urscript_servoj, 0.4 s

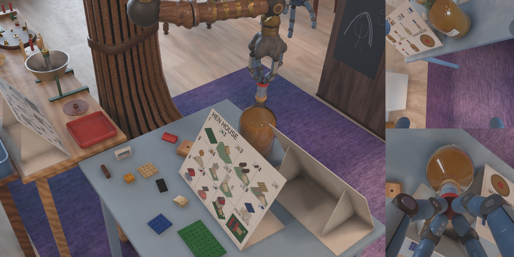R joints 36 70 -90 88 70 -90 83, 734 -150 367, 0 0 -100, 86 -51 0, 15, tips 0 -18 179, 17 0 179, 0 17 179, -17 0 179. L joints 43 13 -20 107 61 -108 15, 625 255 382, 27 -74 -61, -96 -26 -11, 195, tips 0 110 179, 110 0 179, 0 -110 179, -110 0 179. Torso joints 558. Base. Camera 1307 -1379 1257, -45 61 -65, 81 59 0
servoj([0.6242, 1.2247, -1.5649, 1.5397, 1.2217, -1.5657, 1.4523]) # right
rq_move(235) # right
set_thumb([0.000, -0.018, 0.179]) # right
set_index([0.017, 0.000, 0.179]) # right
set_middle([0.000, 0.017, 0.179]) # right
set_ring([-0.017, 0.000, 0.179]) # right
servoj([0.7539, 0.2203, -0.3508, 1.8721, 1.0693, -1.8818, 0.2658]) # left
rq_move(0) # left
set_thumb([0.000, 0.110, 0.179]) # left
set_index([0.110, 0.000, 0.179]) # left
set_middle([0.000, -0.110, 0.179]) # left
set_ring([-0.110, 0.000, 0.179]) # left
set_torso([0.558])
set_base([0.000, 0.000, 0.0000])

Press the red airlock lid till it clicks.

servoj([0.6208, 1.2140, -1.5701, 1.5243, 1.2122, -1.5558, 1.4432]) # right
set_thumb([0.000, -0.017, 0.179]) # right
set_index([0.018, 0.000, 0.179]) # right
set_middle([0.000, 0.018, 0.179]) # right
set_ring([-0.018, -0.001, 0.179]) # right
servoj([0.7527, 0.2224, -0.3514, 1.8685, 1.0690, -1.8802, 0.2659]) # left
set_base([0.000, 0.000, 0.0003])
